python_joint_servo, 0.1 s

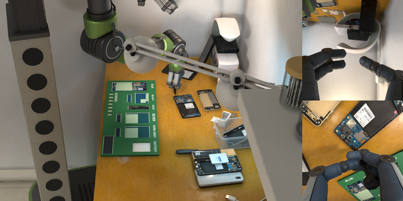R joints -32 -5 79 18 -37 153, 395 1 50, -2 0 -100, -67 -75 2, 0, tips 0 4 125, 12 -2 128, -12 3 128. L joints -18 -31 128 -46 -57 -60, 438 165 302, 71 -29 -64, 35 94 -4, 24, tips 0 21 130, 12 -20 130, -12 -20 130. Torso joints 792. Base. Camera -116 -1398 1054, 23 78 -58, 96 -28 0
right.servo_j([-0.559, -0.095, 1.382, 0.312, -0.649, 2.677])
right.gripper.move(0.000)
right.move_thumb(0.000, 0.004, 0.125)
right.move_index(0.012, -0.002, 0.128)
right.move_middle(-0.012, 0.003, 0.128)
left.servo_j([-0.318, -0.544, 2.238, -0.800, -0.990, -1.056])
left.gripper.move(0.024)
left.move_thumb(0.000, 0.021, 0.130)
left.move_index(0.012, -0.020, 0.130)
left.move_middle(-0.012, -0.020, 0.130)
torso.move(0.792)
base.move(0.000, 0.000, 0.000)

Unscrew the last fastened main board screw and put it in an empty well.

right.servo_j([-0.559, -0.096, 1.382, 0.313, -0.649, 2.674])
right.move_thumb(0.000, 0.018, 0.112)
right.move_index(0.012, -0.016, 0.118)
right.move_middle(-0.012, -0.009, 0.120)
left.move_index(0.012, -0.020, 0.131)
